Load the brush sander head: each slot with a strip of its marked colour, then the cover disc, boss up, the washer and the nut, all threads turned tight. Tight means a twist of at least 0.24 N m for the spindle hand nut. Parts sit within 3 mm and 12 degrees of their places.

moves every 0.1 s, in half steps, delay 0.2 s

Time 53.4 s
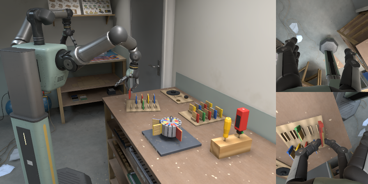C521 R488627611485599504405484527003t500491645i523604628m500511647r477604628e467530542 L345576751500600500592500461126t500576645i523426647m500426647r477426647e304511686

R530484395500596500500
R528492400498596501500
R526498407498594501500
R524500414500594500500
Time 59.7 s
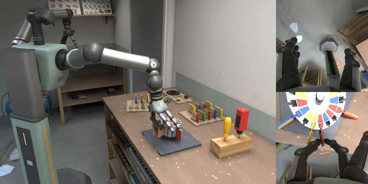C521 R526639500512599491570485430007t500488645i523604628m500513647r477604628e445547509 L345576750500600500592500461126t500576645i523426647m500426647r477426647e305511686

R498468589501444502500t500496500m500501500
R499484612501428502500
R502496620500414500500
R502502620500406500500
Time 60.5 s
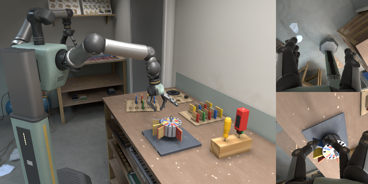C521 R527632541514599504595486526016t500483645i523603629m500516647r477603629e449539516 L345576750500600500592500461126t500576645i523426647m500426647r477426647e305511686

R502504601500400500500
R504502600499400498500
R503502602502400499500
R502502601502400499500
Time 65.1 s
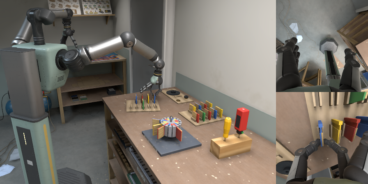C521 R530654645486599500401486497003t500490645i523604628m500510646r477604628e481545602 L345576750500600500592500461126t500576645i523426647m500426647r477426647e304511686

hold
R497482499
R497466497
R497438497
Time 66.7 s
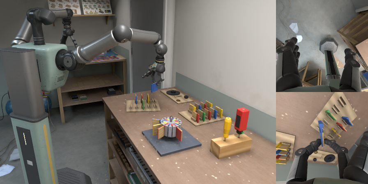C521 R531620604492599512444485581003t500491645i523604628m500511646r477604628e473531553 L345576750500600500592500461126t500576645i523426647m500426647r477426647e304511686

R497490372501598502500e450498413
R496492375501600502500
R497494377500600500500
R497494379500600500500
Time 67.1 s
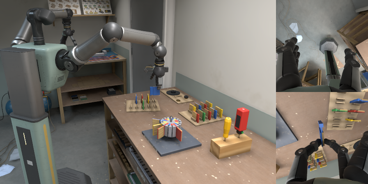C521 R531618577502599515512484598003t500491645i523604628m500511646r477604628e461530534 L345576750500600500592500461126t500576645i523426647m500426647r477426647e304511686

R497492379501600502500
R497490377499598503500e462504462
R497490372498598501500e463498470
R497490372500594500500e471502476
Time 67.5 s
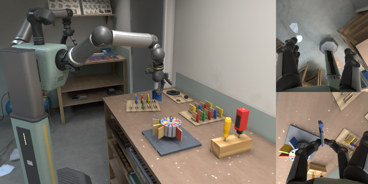C521 R531617554510599512569484571003t500491645i523604628m500511646r477604628e451532521 L345576750500600500592500461126t500576645i523426647m500426647r477426647e305511686

R499490376500588500500
R501490371500584500500
R501492375499576498500
R500498380497566499500
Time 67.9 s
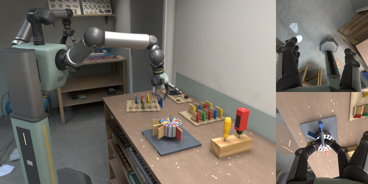C521 R532615526515599503598484510003t500491645i523604628m500511646r477604628e446534516 L345576750500600500592500461126t500576645i523426647m500426647r477426647e305511686

R500508386498554501500
R500522405500536500500
R499538435499518498500
R498544463
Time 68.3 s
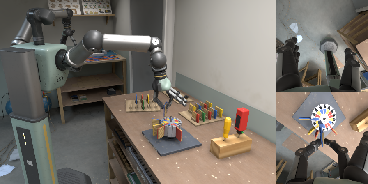C521 R532617501515599495593484465003t500491645i523604628m500511646r477604628e448538515 L345576750500600500592500461126t500576645i523426647m500426647r477426647e305511686

R497536486
R497522497
hold
hold
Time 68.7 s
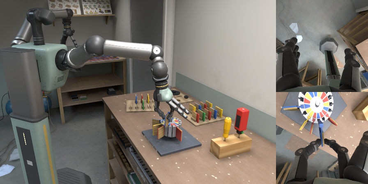C521 R533625494515599495591484461003t500491645i523604628m500511646r477604628e448543513 L345576750500600500592500461126t500576645i523426647m500426647r477426647e305511686

R497498499
hold
hold
R497500499501500502500
R498500501501500504500
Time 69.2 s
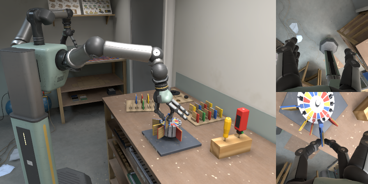C521 R533626494515599494591484461003t500491645i523604628m500511646r477604628e448543513 L345576750500600500592500461126t500576645i523426647m500426647r477426647e305511686

R500502500501500504500
R500502500501500504500
R500502500501500504500
R500502500
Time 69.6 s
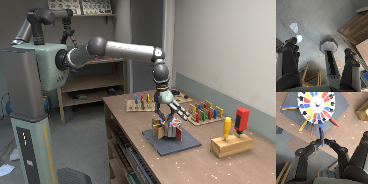C521 R533627494512599495591487461003t500491645i523604628m500511646r477604628e451543515 L345576750500600500592500461126t500576645i523426647m500426647r477426647e305511686

R498504501
R497504499
R497506499
R497508499
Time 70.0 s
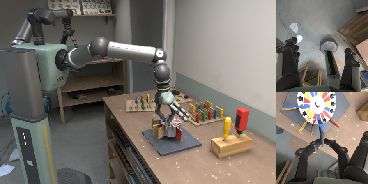C521 R533628494511599495591488461003t500491645i523604628m500511646r477604628e453544516 L345576750500600500592500461126t500576645i523426647m500426647r477426647e305511686

R497510499
R496510499
hold
hold
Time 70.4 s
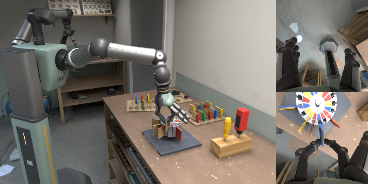C521 R533631494511599495591488461003t500491645i523604628m500511646r477604628e453545515 L345576750500600500592500461126t500576645i523426647m500426647r477426647e305511686

hold
hold
R497506499503500501500
R497516499
R498530501500500500500
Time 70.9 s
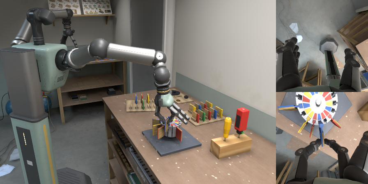C521 R533632494511599496591489461003t500491645i523604628m500511646r477604628e453546515 L345576750500600500592500461126t500576645i523426647m500426647r477426647e305511686

R498540501
R497542499
R496536499
R496526499
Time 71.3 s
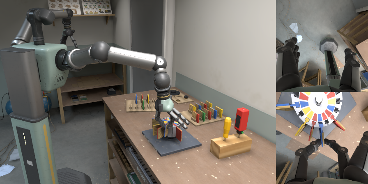C521 R533639494511599496591488461003t500491645i523604628m500511646r477604628e454550514 L345576750500600500592500461126t500576645i523426647m500426647r477426647e305511686

R497516499
R497508499
hold
hold
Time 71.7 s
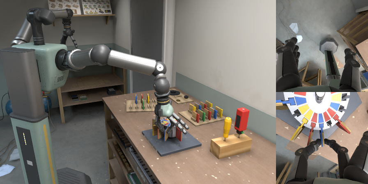C521 R533644494511599496591488461003t500491645i523604628m500511646r477604628e454552514 L345576750500600500592500461126t500576645i523426647m500426647r477426647e305511686

R497502499
R497504499
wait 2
Rt500499500m500496499
Rt500499500m500499500
R497500499m500501500
R497494499
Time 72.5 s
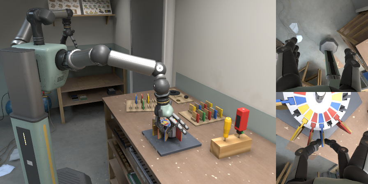C521 R533644494511599496591488461005t500490645i523604628m500512647r477604628e454552514 L345576750500600500592500461126t500576645i523426647m500426647r477426647e305511686

R498482501t500499500
R496468501500498500500m500500499
R494450508500490500500t500495500m500504500
R494436521499480498500m500505500
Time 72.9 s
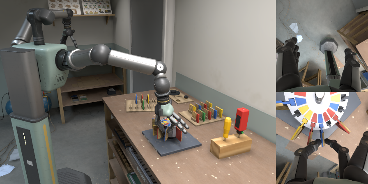C521 R533640494511599496592488462007t500489645i523604628m500513647r477604628e453551514 L345576750500600500592500461126t500576645i523426647m500426647r477426647e305511686

R492440551499466498500m500503500
R487452582500452500500t500497500i500499501m500500499r500499501
R487474606502438499500m500498500e485462507
R486488616502428499500t500498500e490470508
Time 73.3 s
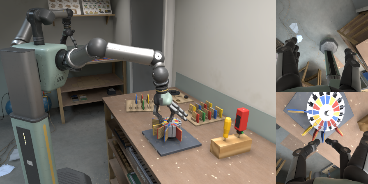C521 R532629505512599498598488485015t500485645i523604628m500517646r477604628e449542514 L345576750500600500592500461126t500576645i523426647m500426647r477426647e305511686

R485498619500420500500
R487504618502414499500
R487508620502410499500
R487508618502408499500
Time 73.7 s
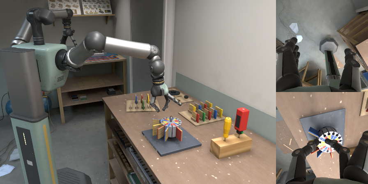C521 R529629534511599506586488550015t500483645i523603629m500515647r477603629e448537516 L345576750500600500592500461126t500576645i523426647m500426647r477426647e305511686

R487508618502404499500
R487506614502404499500
R487506614502404499500
R487504614504402499500
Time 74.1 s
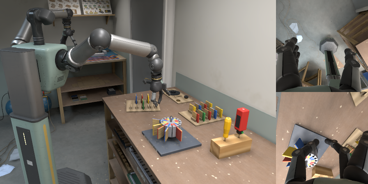C521 R527631560504599512532487594015t500483645i523603629m500515647r477603629e454534523 L345576750500600500592500461126t500576645i523426647m500426647r477426647e305511686

R487506612502404499500
R488506616502402499500
R489506620502404499500
R489506620503406501500
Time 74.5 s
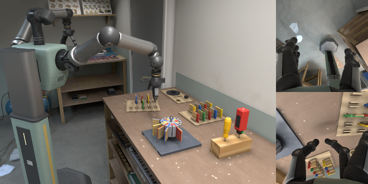C521 R524633585494599513462486591015t500483645i523603629m500515647r477603629e465533536 L345576750500600500592500461126t500576645i523426647m500426647r477426647e305511686

R488506616503414501500
R487504608502422499500e541508592
R486504604502428499500e538518589
R486504604502434499500e530512597
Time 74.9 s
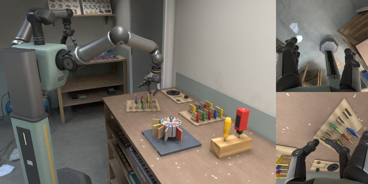C521 R522635610487599507415485551015t500483645i523603629m500515647r477603629e475534555 L345576750500600500592500461126t500576645i523426647m500426647r477426647e304511686

R486508604502440499500e518496610
R485512613502440499500
R483518613501448502500
R485528594501466502500
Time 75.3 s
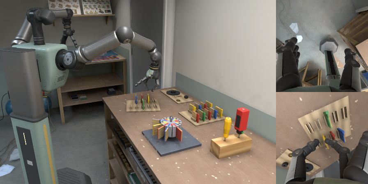C521 R519637633485599501402485509015t500483645i523603629m500515647r477603629e479534578 L345576750500600500592500461126t500576645i523426647m500426647r477426647e304511686

R489534567502482499500
R494530532502492499500
R496522508
R497510497
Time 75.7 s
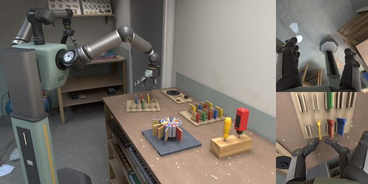C521 R518643645484599499401484496015t500483645i523603629m500515647r477603629e479537595 L345576751500600500592500461126t500576645i523426647m500426647r477426647e304511686

hold
hold
hold
R497506499
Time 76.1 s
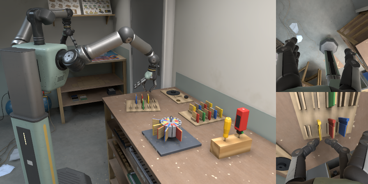C521 R518645645484599499401484496015t500483645i523603629m500515647r477603629e479537595 L345576750500600500592500461126t500576645i523426647m500426647r477426647e304511686

R499516498
R499528498
R497534499
R497530499
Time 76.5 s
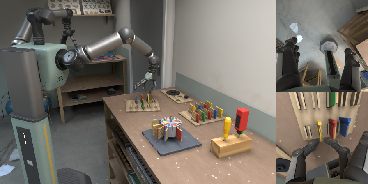C521 R518649645484599499401484496015t500483645i523603629m500515647r477603629e480540596 L345576750500600500592500461126t500576645i523426647m500426647r477426647e304511686

R497520499
R497508497
hold
hold
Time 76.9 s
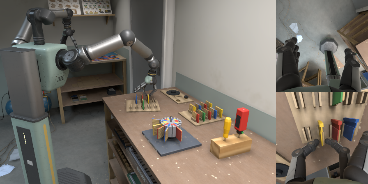C521 R518654645484599499401484497015t500483645i523603629m500515647r477603629e481542596 L345576750500600500592500461126t500576645i523426647m500426647r477426647e304511686

hold
Rt500507500i500501499m500491499r500501499
Rm500490498
Rm500490498
Rt500505500m500493498
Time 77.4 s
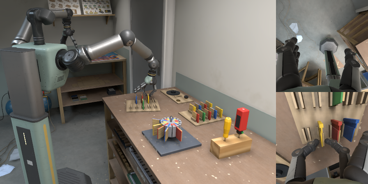C521 R518654645484599499401484497006t500486645i523603629m500510646r477603629e481542596 L345576750500600500592500461126t500576645i523426647m500426647r477426647e304511686

Rt500508499m500489496
Rt500510498m500487494
Rt500513496
Rt500514494
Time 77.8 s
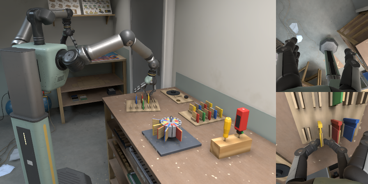C521 R518654645484599499401484497003t500489646i523604628m500509647r477604628e481542596 L345576750500600500592500461126t500576645i523426647m500426647r477426647e304511686

Rt500514493
Rt500514491m500487494
hold
hold
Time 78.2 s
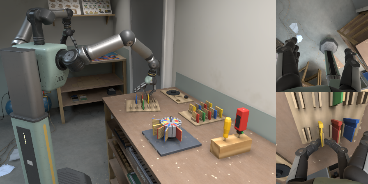C521 R518654645484599499401484497003t500491645i523604628m500512647r477604628e481542596 L345576750500600500592500461126t500576645i523426647m500426647r477426647e304511686

R497484499
R497468499
R497442499
R497422497
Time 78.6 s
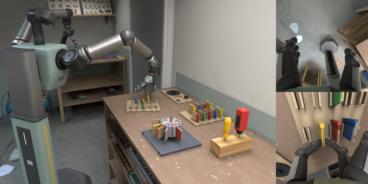C521 R518651645484599499401484497003t500492644i523604628m500512647r477604628e480541595 L345576750500600500592500461126t500576645i523426647m500426647r477426647e304511686

R497408492500496500500
R497410478500490500500
R498418450500482500500
R499436420500474500500
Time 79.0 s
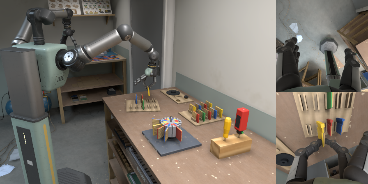C521 R518633643484599499401484493003t500492643i523604628m500512647r477604628e476531592 L345576750500600500592500461126t500576645i523426647m500426647r477426647e304511686

R499456395498468501500
R498472380498464501500
R499486376498458501500
R499494376498454501500
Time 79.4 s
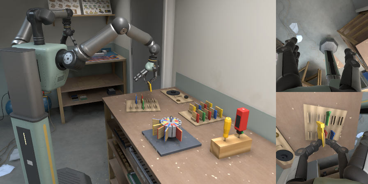C521 R518623622485599496406484470003t500492643i523604628m500512647r477604628e471522579 L345576750500600500592500461126t500576645i523426647m500426647r477426647e304511686

R498496374498452501500
R496498375500452500500
R496498375499450498500e473482450
R496498375497450499500e476490447
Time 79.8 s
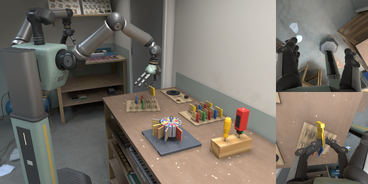C521 R519623595488599491422484439003t500492643i523604628m500512647r477604628e465516566 L345576750500600500592500461126t500576645i523426647m500426647r477426647e304511686

R498496374498448501500e476494447
R498498374500448500500e473496446
R497498377500450500500e470492455
R496498375497452499500
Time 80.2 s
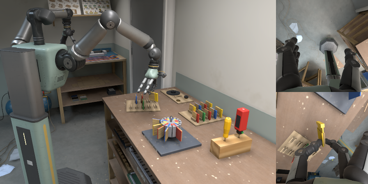C521 R519623569492599486450485415003t500492643i523604628m500512647r477604628e459514553 L345576750500600500592500461126t500576645i523426647m500426647r477426647e305511686

R496496375497456499500
R495498377499460498500
R497500379500464500500
R498500380500468500500
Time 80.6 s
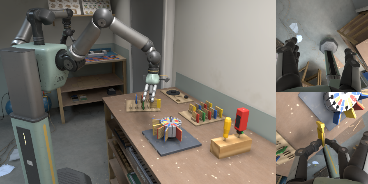C521 R519623538499599484484484403003t500492643i523604628m500512647r477604628e452511546 L345576750500600500592500461126t500576645i523426647m500426647r477426647e305511686

R499504395499478498500
R495506417499486498500
R496510449
R499510477
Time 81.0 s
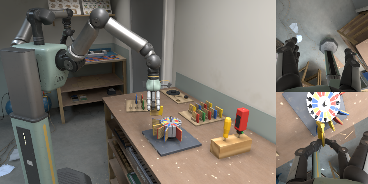C521 R519624519501599484498484401003t500492643i523604628m500512647r477604628e450512541 L345576750500600500592500461126t500576645i523426647m500426647r477426647e305511686

R497506492
hold
hold
R497498499
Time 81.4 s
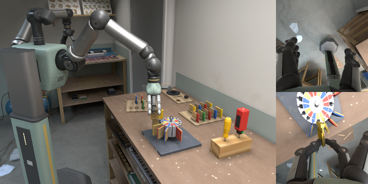C521 R519626516501599484499484401003t500492643i523604628m500512647r477604628e450513540 L345576750500600500592500461126t500576645i523426647m500426647r477426647e305511686

hold
R498500501494500500500
R499502503485500501500
R497502505483498499500
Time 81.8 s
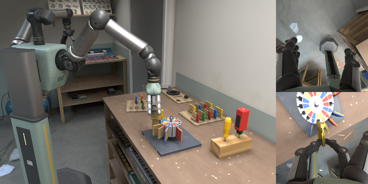C521 R519626516501598482499482402003t500492643i523604628m500512647r477604628e451513541 L345576750500600500592500461126t500576645i523426647m500426647r477426647e305511686

R497502503483500499500
R498500501489500499500
hold
R497498499
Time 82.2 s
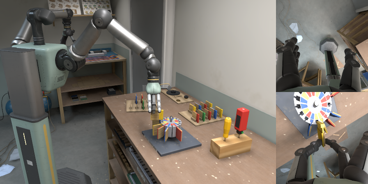C521 R519627517501596471499471404003t500492643i523604628m500512647r477604628e454513546 L345576750500600500592500461126t500576645i523426647m500426647r477426647e305511686

hold
hold
hold
R500502500
R502504499
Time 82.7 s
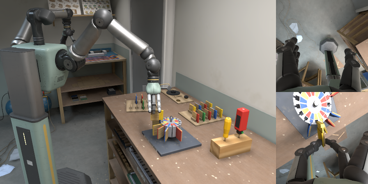C521 R519627517501596471499471404003t500492643i523604628m500512647r477604628e454513546 L345576750500600500592500461126t500576645i523426647m500426647r477426647e305511686

R499506498
R497506499
R497506499
R497508499
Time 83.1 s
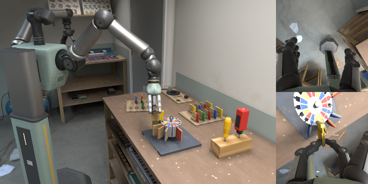C521 R520628517501596471499471404003t500492643i523604628m500512647r477604628e455514546 L345576750500600500592500461126t500576645i523426647m500426647r477426647e305511686

R497510499
R496510501
hold
R497500499
